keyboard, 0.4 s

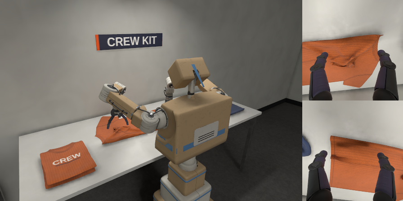R 156 733 1478, 1 100 0, -73 0 -68, 126, tips 0 -75 146, 0 74 147. L -244 702 1237, -3 100 7, -92 0 -40, 126, tips 0 74 146, 0 -74 147. Base. Camera 1633, 0 37 93, 100 -1 0

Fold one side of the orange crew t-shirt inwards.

L> a11 f7 s4 k1 e8 x20 thumb 0 -13 0 index 0 13 0
